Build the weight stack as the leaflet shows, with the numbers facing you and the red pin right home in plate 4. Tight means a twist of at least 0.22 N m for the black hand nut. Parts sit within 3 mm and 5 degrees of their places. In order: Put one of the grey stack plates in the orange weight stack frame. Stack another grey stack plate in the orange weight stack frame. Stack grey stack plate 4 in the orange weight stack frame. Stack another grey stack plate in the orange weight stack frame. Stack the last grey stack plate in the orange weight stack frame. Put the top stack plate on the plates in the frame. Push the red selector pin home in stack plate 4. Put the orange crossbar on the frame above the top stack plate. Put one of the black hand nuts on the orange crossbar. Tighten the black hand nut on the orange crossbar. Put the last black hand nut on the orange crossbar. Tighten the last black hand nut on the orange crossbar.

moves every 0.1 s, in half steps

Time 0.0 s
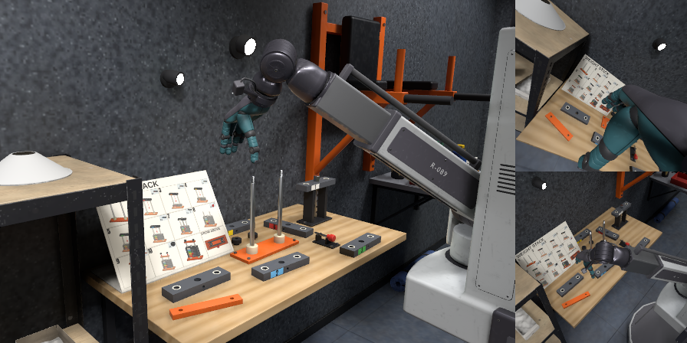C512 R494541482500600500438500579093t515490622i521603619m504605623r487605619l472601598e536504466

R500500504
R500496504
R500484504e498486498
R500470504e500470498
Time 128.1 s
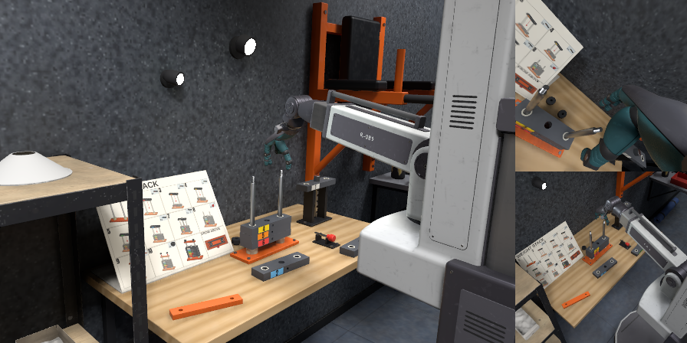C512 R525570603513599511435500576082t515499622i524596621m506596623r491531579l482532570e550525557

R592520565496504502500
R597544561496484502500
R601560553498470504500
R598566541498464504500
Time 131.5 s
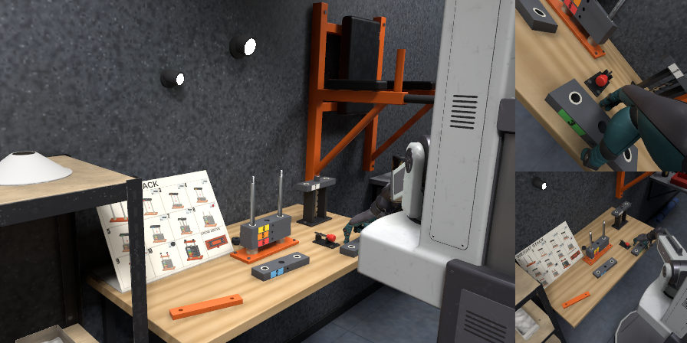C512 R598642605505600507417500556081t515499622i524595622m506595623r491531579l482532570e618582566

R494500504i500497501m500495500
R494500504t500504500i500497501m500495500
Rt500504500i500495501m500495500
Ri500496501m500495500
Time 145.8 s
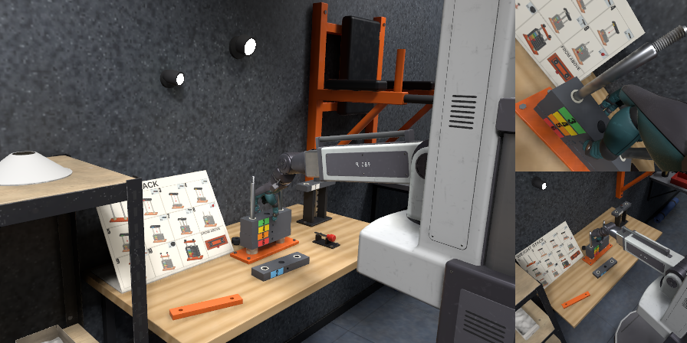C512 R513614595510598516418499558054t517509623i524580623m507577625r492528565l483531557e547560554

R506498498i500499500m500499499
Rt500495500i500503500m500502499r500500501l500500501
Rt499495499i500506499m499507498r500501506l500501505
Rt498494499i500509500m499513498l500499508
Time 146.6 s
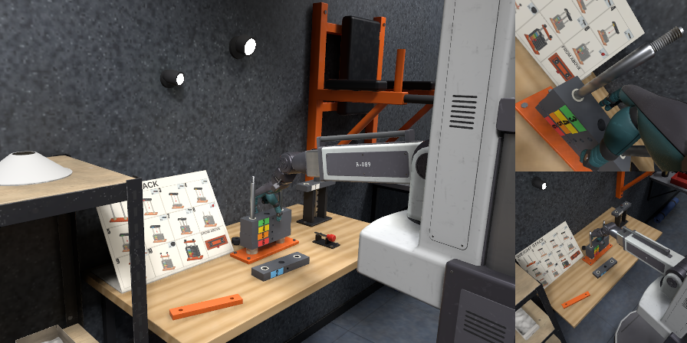C512 R513614595511598516418499558085t515496622i524595622m506597623r491531576l482532567e547560554

R498502502m500501500r500501503
Rt500502500l500501502
hold
Rl500500503
hold
R500498502l500500501
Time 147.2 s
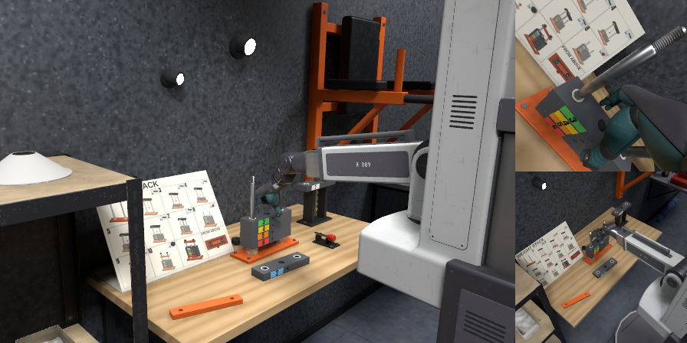C512 R513614595511598516418499558084t515498622i524596621m506597623r491531578l482532570e547560554

R500494502l500500501
R500474502
R502442502500502500500
R502412500498504500500
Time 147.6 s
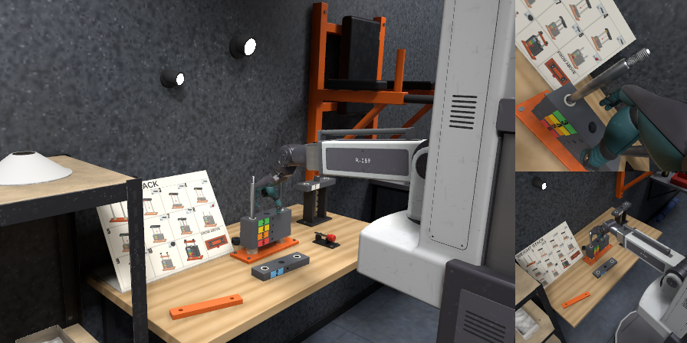C512 R513605595511598516419499559084t515498622i524596621m506597623r491531579l482532571e547555554

R502388500498506500500
R504380496500512500500
R501380488500522500500
R484412471498524500500
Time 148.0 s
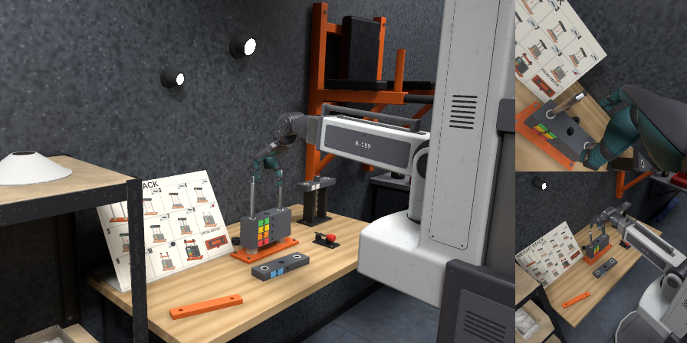C512 R513580592512598514426499568084t515498622i524596621m506597623r491531579l482532571e546534551

R457462446498516500500
R432502430498502500500
R414520423498486500500
R408526421498476500500
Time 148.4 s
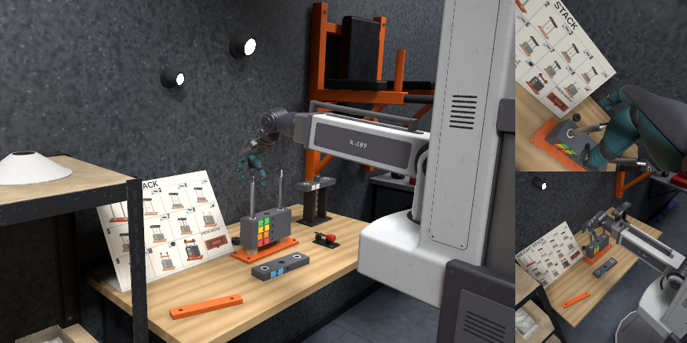C512 R498580576512598513425500566084t515498622i524596621m506597623r491531579l482532571e535532539

R409532419498472500500
R413536415498474500500
R417540412496478502500
R423546410496484502500
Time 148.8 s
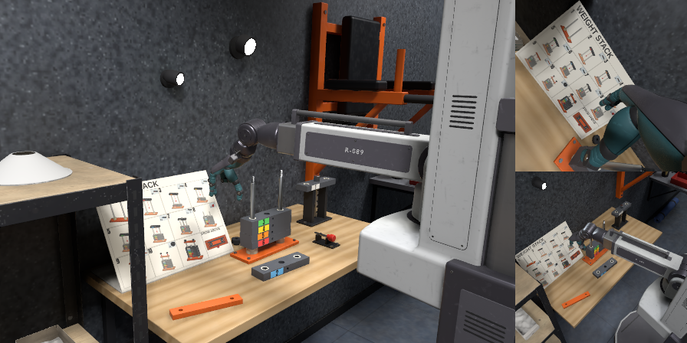C512 R479588557510599514415501552084t515498622i524596621m506597623r491531579l482532571e522538527

R431550406
R439556403
R447560403498504502500
R455564402498510500500
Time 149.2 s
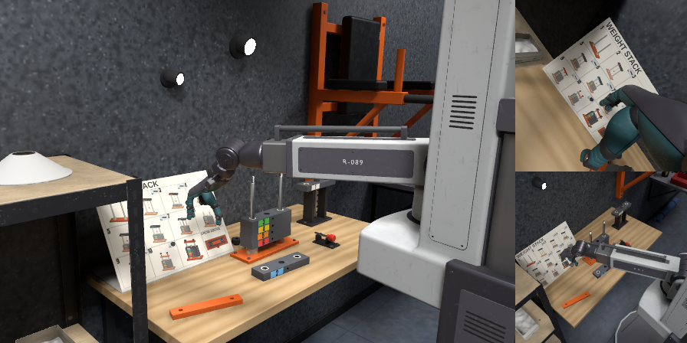C512 R466601536509599514415501553084t515498622i524596621m506597623r491531579l482532571e511547511

R461568402498516500500
R465572410498518502500
R471576417498518502500
R481568437498516500500
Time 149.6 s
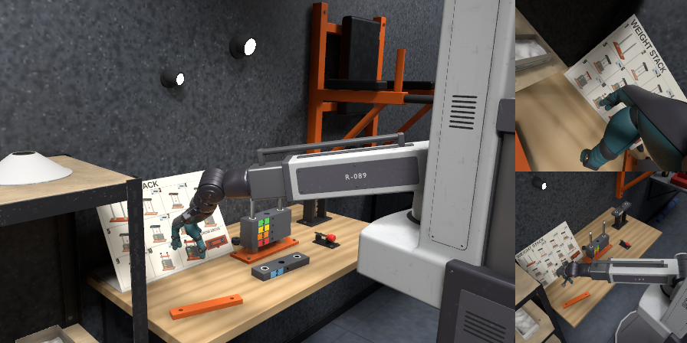C512 R459617516511599512423501563084t515498622i524596621m506597623r491531579l482532571e502560493

R490554464498510500500
R497534486
R500512498
R500502500498500500500
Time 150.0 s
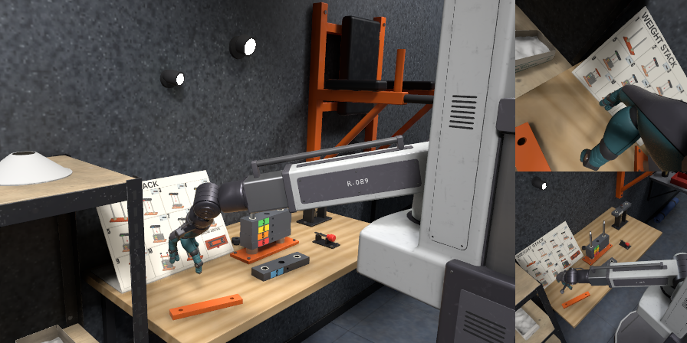C512 R458623513511599511425501566084t515498622i524596621m506597623r491531579l482532571e500567488

R500500502
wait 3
R500498504
hold
hold
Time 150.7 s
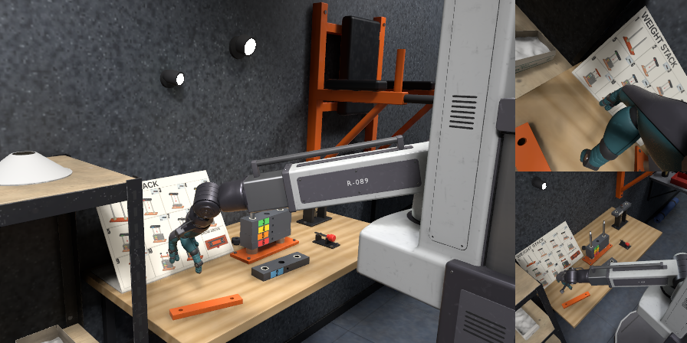C512 R458622513511599511425501566084t515498622i524596621m506597623r491531579l482532571e500566488

hold
B500497500
B499490500
B498479500
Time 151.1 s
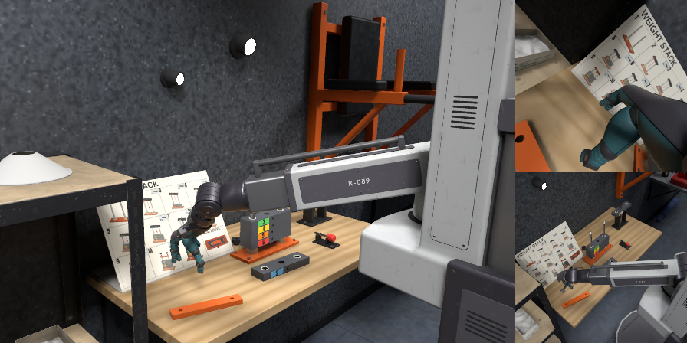C512 R460623514511599511425501566084t515498622i524596621m506597623r491531579l482532571e502566489

B497467500
B497456500
B496449500
B495442500
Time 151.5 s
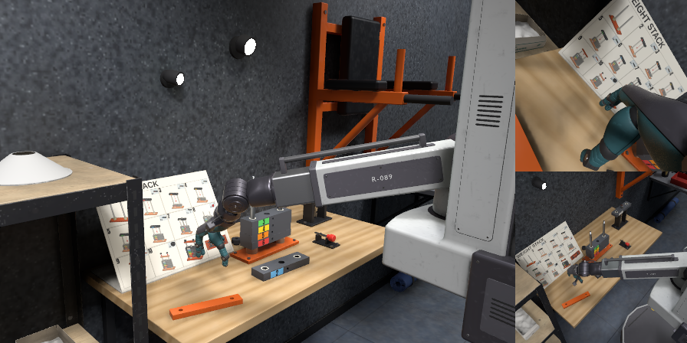C512 R477622526511599511425501566084t515498622i524596621m506597623r491531579l482532571e517566499

B495438500
B495435501
B495434501
B495436500
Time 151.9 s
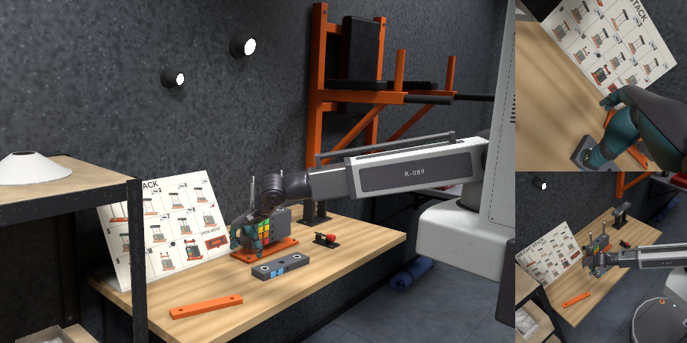C512 R501622541511599511424501565084t515498622i524596621m506597623r491531579l482532571e540566514

B495440500
B496447500
B497454500
B497463500
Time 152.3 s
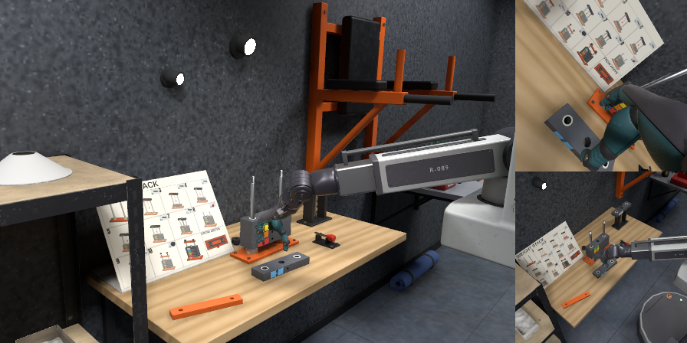C512 R519622554511599511424501565084t515498622i524596621m506597623r491531579l482532571e559566528

B497474500
B499486500
hold
hold
